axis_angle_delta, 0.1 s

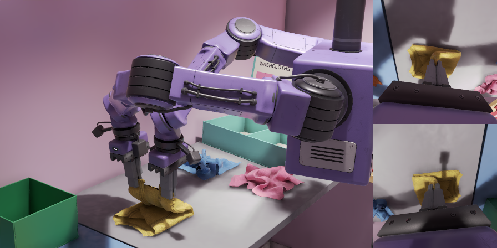R 417 117 92, 5 -14 -99, 23 97 -12, 4. L 524 92 91, -11 -10 -99, -23 -97 12, 5. Base. Camera -93 1200 625, 38 -88 -29, -92 -40 2

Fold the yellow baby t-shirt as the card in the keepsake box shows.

right position: 0.6 2.4 -3.0; rotation: -0.90 0.25 0.37 1.4; gripper: 0.0
left position: 0.6 2.4 -3.0; rotation: -0.97 0.22 -0.04 1.6; gripper: 0.0
base: 0.0 0.0 0.0
